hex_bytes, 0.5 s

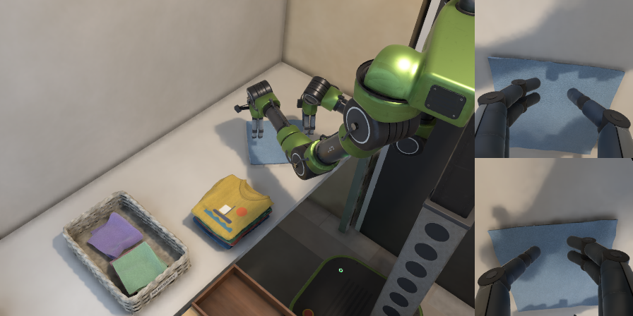R 277 1162 1300, 0 100 -4, 6 -4 -100, 36, tips 0 -27 146, 12 26 147, -12 26 147. L 83 1166 1285, 1 100 -4, -6 4 100, 37, tips 0 27 146, 12 -27 147, -12 -26 147. Base. Camera 2050, 1 72 70, 100 -1 0

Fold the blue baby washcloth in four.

7FC80C8688167F57E2B6C800800800800800800800800800814803858800800800B57800800800800800800800800800800800800
